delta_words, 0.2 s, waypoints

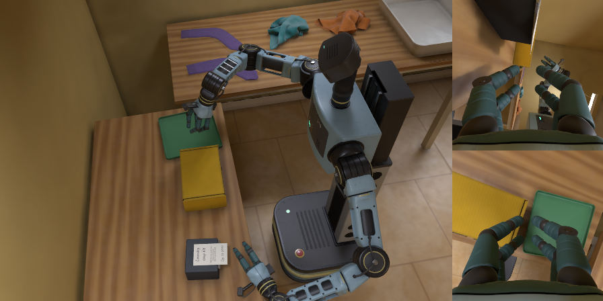R -185 1161 1043, -40 91 -13, -46 -7 89, 11, tips 19 -14 131, 19 14 131, -19 14 131, -19 -14 131. L -14 1268 571, -51 9 86, -17 -98 0, 24, tips 18 20 131, 19 -20 131, -19 -21 131, -19 21 131. Base. Camera 1346, -4 78 62, 100 5 0

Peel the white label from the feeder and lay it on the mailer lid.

R right 0 open 1t500500500i500501500m500501500r500499500 L left 18 down 1 close 10t500496500i500505500m500504500r500496500 B500500500
